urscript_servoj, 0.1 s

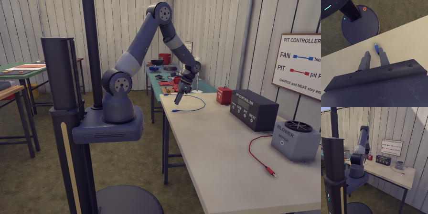R joints -26 42 91 11 68 -156, 379 198 66, -38 1 -92, 6 100 -2, 27. Torso joints 519. Base. Camera 156 -885 438, 11 93 -35, 99 -11 1
servoj([-0.4504, 0.7354, 1.5843, 0.1883, 1.1782, -2.7300])
rq_move(191)
set_torso([0.519])
set_base([0.000, 0.000, 0.0000])

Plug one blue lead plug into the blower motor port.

servoj([-0.4580, 0.7388, 1.5839, 0.1852, 1.1621, -2.7500])
set_base([0.000, 0.000, 0.0001])
